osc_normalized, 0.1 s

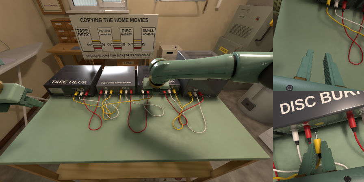R 599 -88 74, 44 -1 -90, 0 -100 1, 11. L 426 365 173, 44 0 -90, 0 -100 0, 22. Base. Head 0 41. Camera 178 -1 454, 75 0 -66, 0 -100 0

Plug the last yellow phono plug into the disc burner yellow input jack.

[0.010, -0.022, -0.051, 0.000, 0.000, 0.000, 0.99, 0.000, 0.000, 0.000, 0.000, 0.000, 0.000, 0.61, 0.000, 0.000, 0.000, 0.000, 0.000]
